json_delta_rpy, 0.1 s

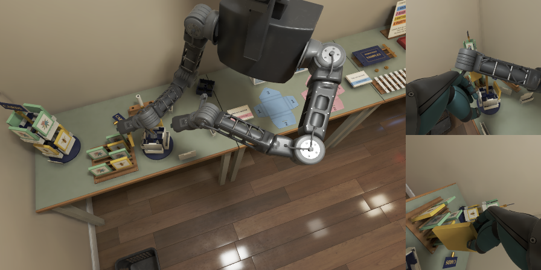R 438 -457 287, -30 -46 -83, 74 -66 9, 9, tips 15 35 125, 23 60 125, 6 59 126, -11 43 55. L 351 -182 405, -35 -17 -92, -55 84 5, 19, tips 15 -30 124, 24 -64 125, 7 -64 125, -10 -40 66. Base. Camera 792 148 1311, -42 -22 -88, -44 90 -1

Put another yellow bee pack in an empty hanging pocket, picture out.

{"right": {"position": {"x": -10.5, "y": -1.9, "z": -16.0}, "rotation": {"roll": 0.8, "pitch": 0.5, "yaw": -5.7}, "grip": 0.00}}
